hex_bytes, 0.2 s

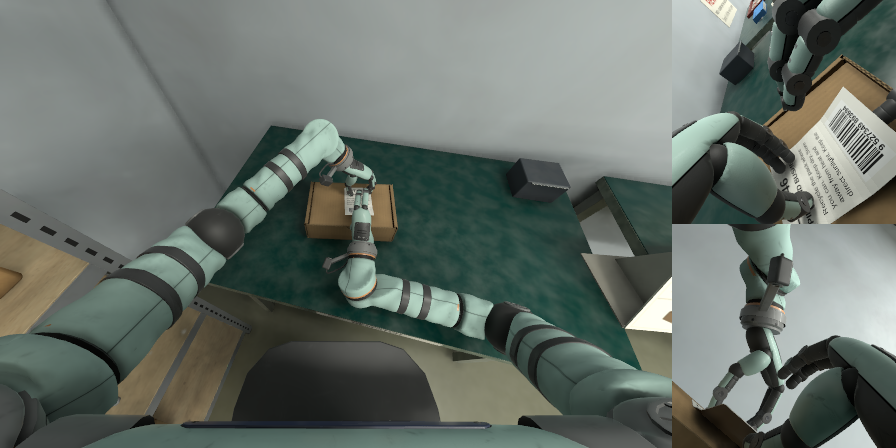R 61 446 353, 11 41 91, 5 -91 40, 56, tips 14 3 104, 18 72 105, 4 71 105. L 65 481 425, 0 100 0, -99 0 -12, 30, tips 13 -18 104, 17 -61 105, 4 -60 105. Base. Head 0 49. Camera 1346, 0 83 55, 100 0 0

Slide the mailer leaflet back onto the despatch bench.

80080080080080080058380080080080080080080080080080080080080080080098280080480C800800800800800800800800800800800
